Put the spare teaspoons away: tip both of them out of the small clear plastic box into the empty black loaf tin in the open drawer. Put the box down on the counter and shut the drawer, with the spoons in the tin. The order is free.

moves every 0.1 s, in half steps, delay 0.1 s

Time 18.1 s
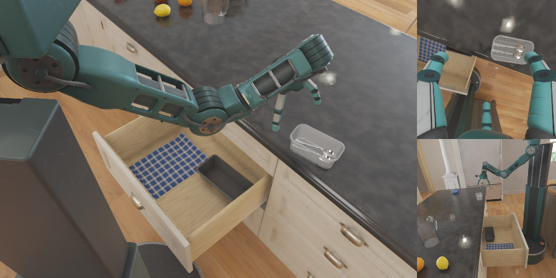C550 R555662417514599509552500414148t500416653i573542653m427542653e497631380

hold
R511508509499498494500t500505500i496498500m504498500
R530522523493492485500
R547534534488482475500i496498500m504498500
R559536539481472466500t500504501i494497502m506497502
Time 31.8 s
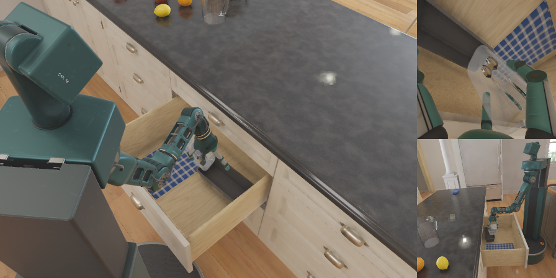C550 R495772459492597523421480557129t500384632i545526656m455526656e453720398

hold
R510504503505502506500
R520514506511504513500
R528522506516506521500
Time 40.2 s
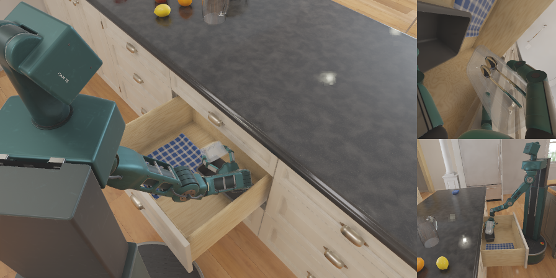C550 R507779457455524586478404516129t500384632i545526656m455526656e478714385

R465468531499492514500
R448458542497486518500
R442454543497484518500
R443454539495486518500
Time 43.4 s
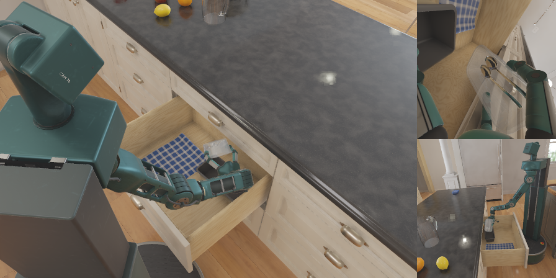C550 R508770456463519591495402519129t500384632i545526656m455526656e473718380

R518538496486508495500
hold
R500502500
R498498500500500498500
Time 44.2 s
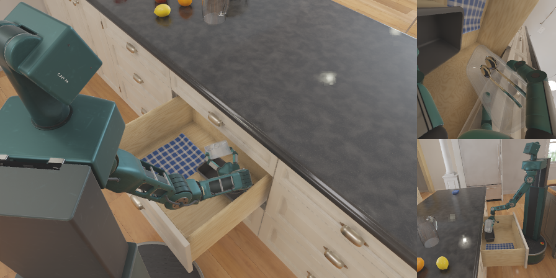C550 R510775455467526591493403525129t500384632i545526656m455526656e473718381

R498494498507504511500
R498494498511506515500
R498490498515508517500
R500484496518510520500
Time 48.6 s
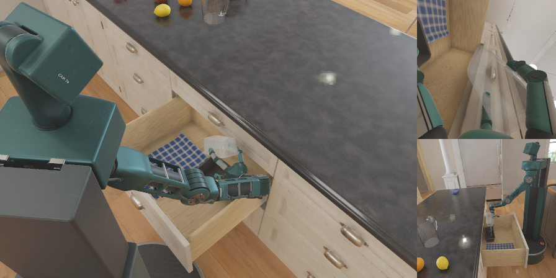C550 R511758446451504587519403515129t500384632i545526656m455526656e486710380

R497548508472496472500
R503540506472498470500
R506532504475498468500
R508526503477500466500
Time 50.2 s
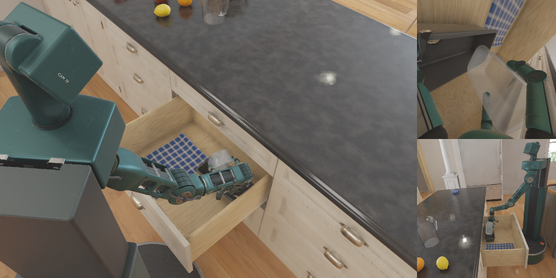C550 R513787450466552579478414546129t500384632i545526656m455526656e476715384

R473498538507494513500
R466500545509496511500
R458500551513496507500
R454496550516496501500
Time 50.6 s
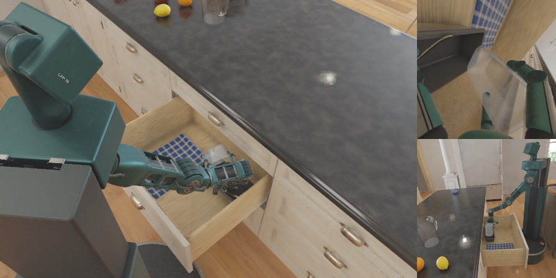C550 R508787457458544580484410541129t500384632i545526656m455526656e481710390

R456482543512494501500
R465468533506492502500
R482462521502492502500
R491466507498494502500
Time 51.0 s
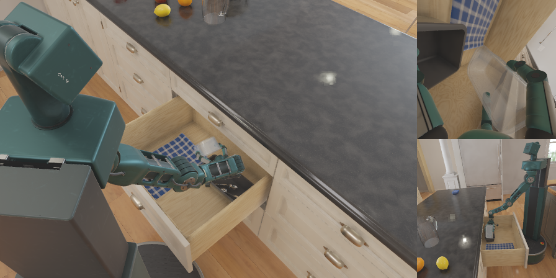C550 R499783466454537581484407533129t500384632i545526656m455526656e476712392

R498478502496498502500
hold
hold
hold
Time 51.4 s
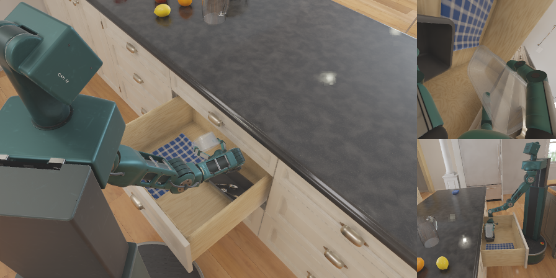C550 R498779467452538579484408535129t500384632i545526656m455526656e474713392

R496490496
R489478491
R475460486501504506500
R459440485503508516500
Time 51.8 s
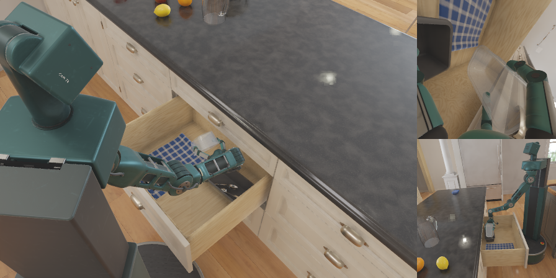C550 R497777467452538579484408535129t500384632i545526656m455526656e472715390

R447414490505516533500
R440394499508522545500
R443384507508524551500
R449382514508522553500
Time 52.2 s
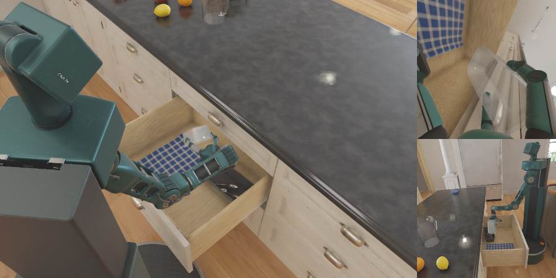C550 R488760465455527585506406533129t500384632i545526656m455526656e461723383

R458384521505520555500
R464388523505518555500
R472392524504518552500
R476396522502516550500
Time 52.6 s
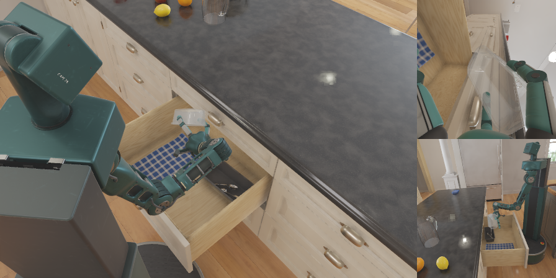C550 R479736468463510592544414527129t500384632i545526656m455526656e456725380

R484400523500512550500
R492402525498512548500
R500408528494512550500
R506414529490512549500
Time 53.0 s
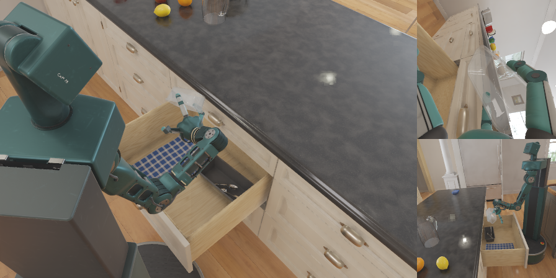C550 R475715473472500596573435522129t500384632i545526656m455526656e457725382

R517422534486512551500
R527428538484514553500
R536438545479514554500
R544446548475516554500
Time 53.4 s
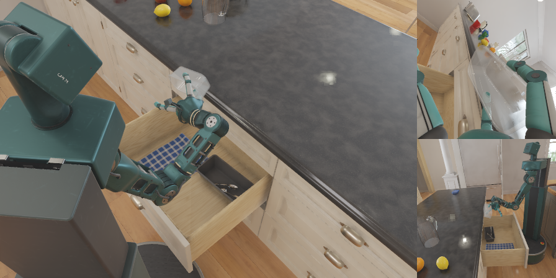C550 R479699480481501598593468518129t500384632i545526656m455526656e462721387

R550454550473516554500
R554460551473516554500
R556464551473518554500
R556468549471518554500
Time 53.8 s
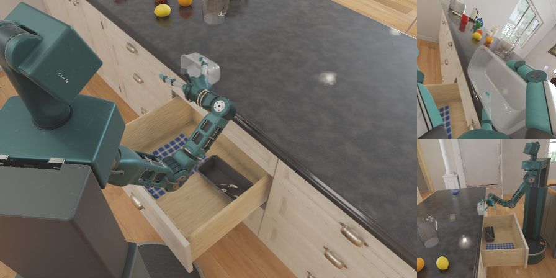C550 R489689490489514598599509510129t500384632i545526656m455526656e470714396

R556470549471518554500
R558472549471518554500
R558478547472518552500
R558480545474518552500
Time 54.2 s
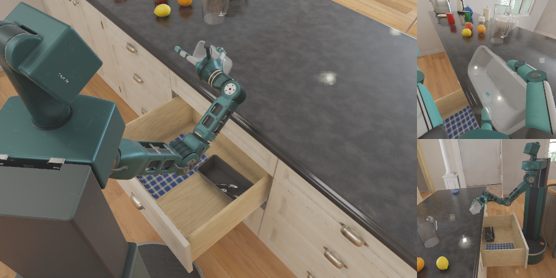C550 R501683501492531595588546493129t500384632i545526656m455526656e478704404

R557482543474520552500
R555486541472520552500
R553490539472520552500
R551496536474522552500
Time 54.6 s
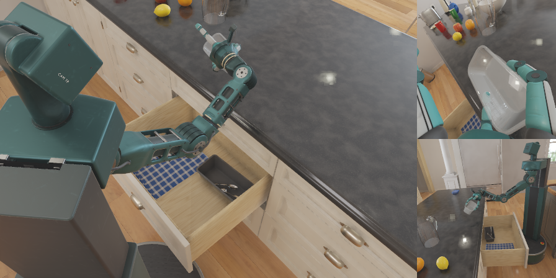C550 R512680510488546588563572471129t500384632i545526656m455526656e485691412

R548508532474522552500
R546520530474522550500
R536542521479518538500
R525562514486514527500
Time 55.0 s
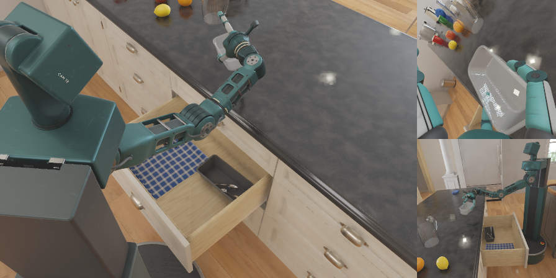C550 R521681517481556580528582450129t500384632i545526656m455526656e491677417

R512566505
R504552502
R500542500
R500532500
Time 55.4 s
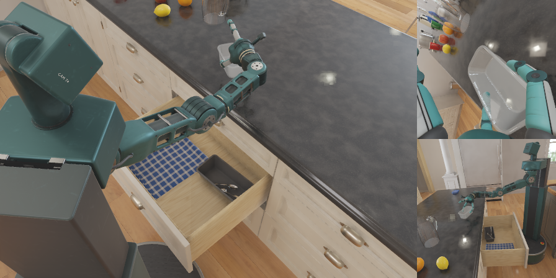C550 R524693518478559578515581443129t500384632i545526656m455526656e492673418

R500518500
hold
hold
hold
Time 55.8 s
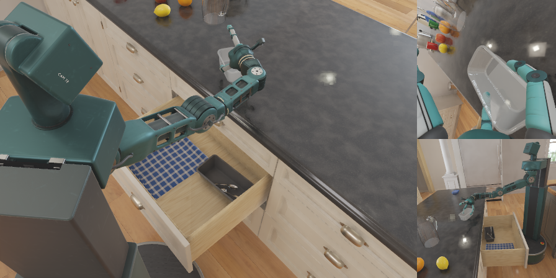C550 R524697519479559578515581443129t500384632i545526656m455526656e492672418

Ri513508500m487508500
Ri512507500m488507500
Ri515509499m485509499
Ri513507498m487508498
Ri511506498m489506498
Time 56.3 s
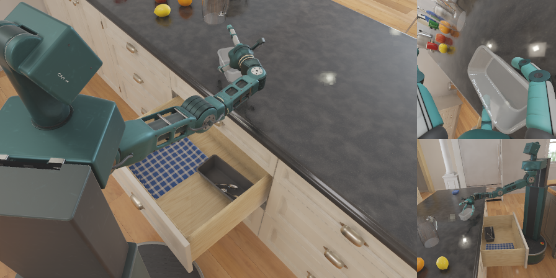C550 R524697519479559578515581443146t500384632i556532656m444532656e492672418

Ri509505498m490505498
Ri508505498m492505498
Ri507504498m493504498
Ri505503499
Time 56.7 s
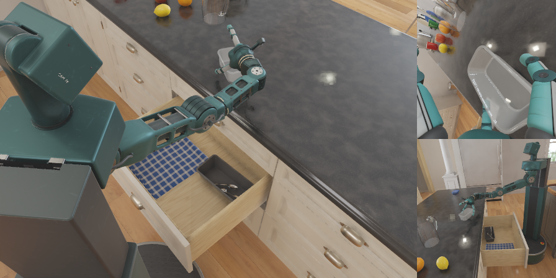C550 R524697519479559578515581443148t500384632i568539654m432539654e492672418

hold
hold
R503490492t500535520i494497500m505497500
R505478482t500543521i490494500m510494500
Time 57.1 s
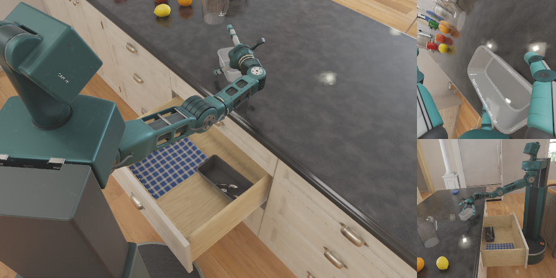C550 R524697519479559578515581443148t500385632i573542653m428542652e492672418

R509456465i490494500m510494500
R510432453i491495500m510494500
R513408443t500506501i490494500m510494500
R509396437500500498500t500503500i490494500m510494500
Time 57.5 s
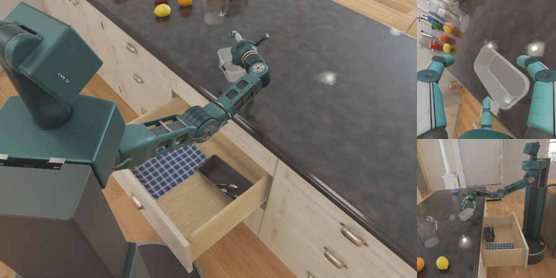C550 R526687511479559578515581443124t500427653i560535653m440534653e492679414

R487414437497496488500t500504500i491495500m510494500
R459448438492492477500t500506500i490494500m510494500
R428492448489488467500t500509500i490494500m510494500
R407524454487484461500t500511500i490494500m510494500
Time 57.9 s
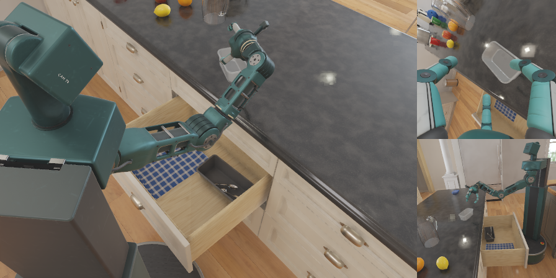C550 R523672498484564576526577441101t500433653i548528653m453527653e493683410

R393552461488482457500t500511500i490494500m510494500
R389564465486482455500t500510500i490494500m510494500
R386572466486480457500t500509500i489494500m510494500
R386574468485480459500t500509500i489494500m511494500
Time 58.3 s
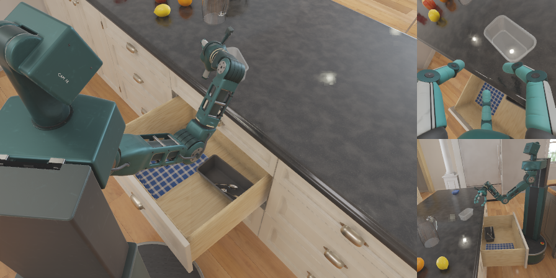C550 R502682489498573568554559439074t500446653i536521653m464521653e482697408

R386578466485480459500t500511500i489494500m511494500
R389578465485482461500t500512500i489494500m511494500
R391576463485482463500t500513500i489493500m511494500
R391574461485480463500t500513500i489493500m511494500
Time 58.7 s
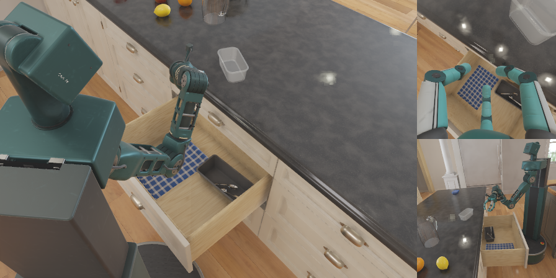C550 R480698482511578562575534443046t500460653i524514653m477513653e466711405

R393574457485480465500t500513500i494497500m505497500
R394574451485480467500t500513499i494497499m505497499
R396572447483478466500t500513499
R398570443483476468500t500504498i494496497m506497497
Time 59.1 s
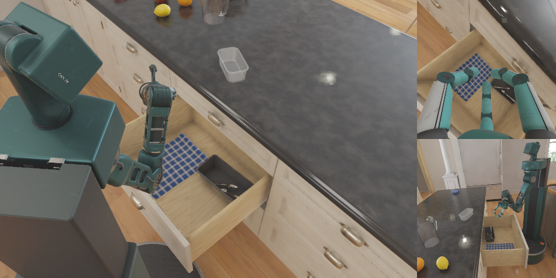C550 R458713472524579556587508452022t500476653i515509653m485509653e448721397

R401570440480476470500t500511494i482490490m518490490
R403570436480474470500t500503501i500500501m500500501
R407568432480472470500t500500502
R410568428480472472500t500498503i507504503
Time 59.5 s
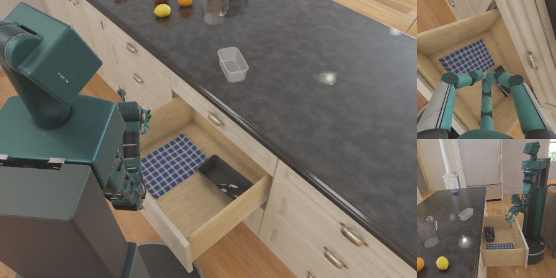C550 R438728459532580551593482469006t500485651i508505650m492505650e435728383

R412570420478472472500t500504498i495497497m505497497
R417570417478470472500t500502500i501501500m499501500
R423570413478468472500
R429572410478466472500
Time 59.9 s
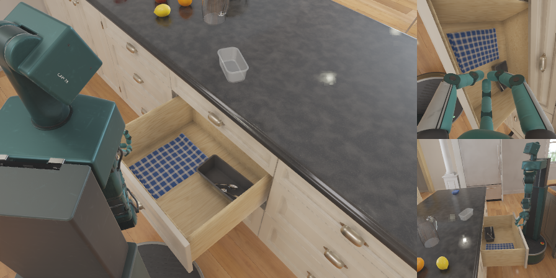C550 R421742443539579547591459492008t500485651i510506651m490506651e431730368

R440576407480464470500
R450582406480464470500
R467592409481466466500
R489600417481468462500
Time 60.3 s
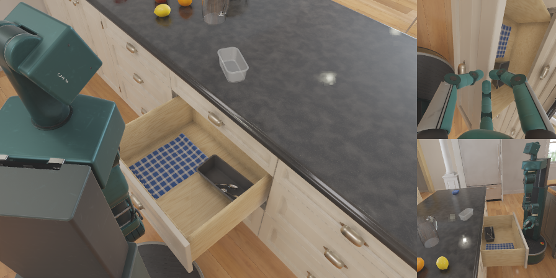C550 R409758424545576547578441520013t500485652i513507652m487507652e437730357

R517598435483474462500
R536588457487480467500
R540568473492488475500
R533546485495492484500
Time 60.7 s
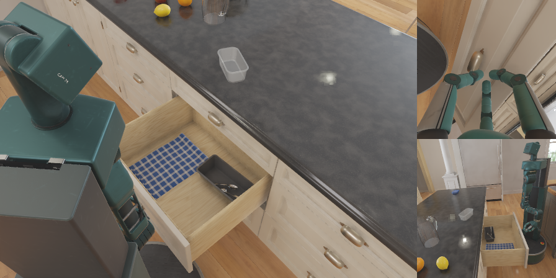C550 R414777412557567548555426539013t500485652i513507652m487507652e445729354

R521524494497496492500
hold
hold
hold
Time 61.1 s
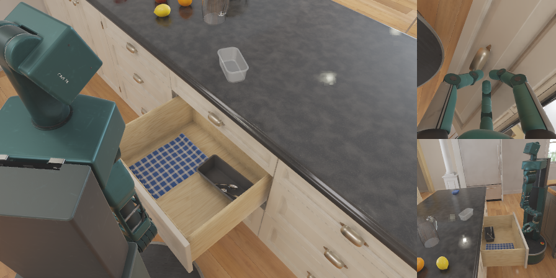C550 R417781411559564549550423541013t500485652i513507652m487508652e447729353

R513500509
R527500518
R530500521
R528500520
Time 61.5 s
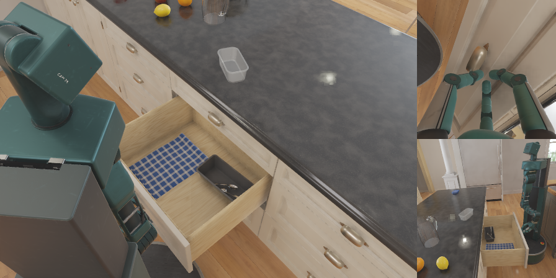C550 R421781413559565548550424541013t500485652i513507652m487508652e447728351

R526500522
R528500524
R536500529
R543500536i502501501
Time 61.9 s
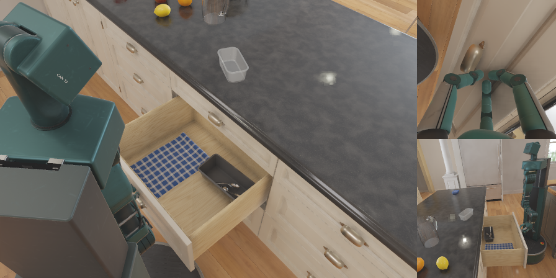C550 R426781417559565548550424541011t500485652i511507651m488507651e446728348

R553500543m498501502
R560500549i503502502
R570500556m497502502
R577500563
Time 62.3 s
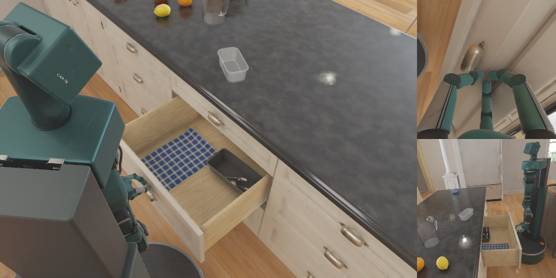C550 R437781426559565548550424541011t500485652i512507652m489507652e442728346

R583500569i504502502m496502502
R586500571
R586500573m496502502
R588500574i504503502m495503502
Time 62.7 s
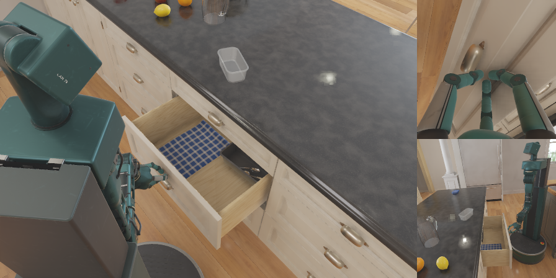C550 R453781440559565548550424541012t500485652i512507652m488507652e434730352

R588500574
R586500571i505503502
R586500571m495503502
R586500571
